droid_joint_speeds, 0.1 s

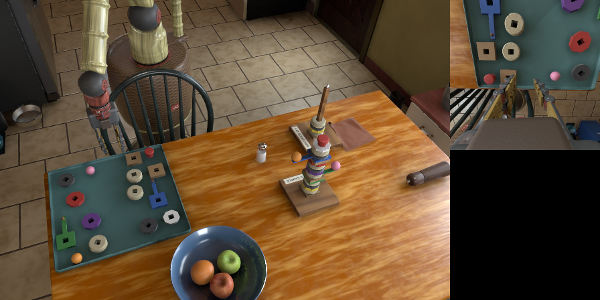R joints 48 12 33 98 3 37 -34, 389 -381 114, 2 1 -100, -27 -96 -2, 42. Torso joints 166. Base. Camera 1381 -679 1130, -53 43 -73, 63 78 1

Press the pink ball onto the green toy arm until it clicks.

[0.32, 0.37, -0.06, -0.37, -0.10, 0.13, -0.25, 0.68, 0.000, 0.000, 0.000, 0.00]
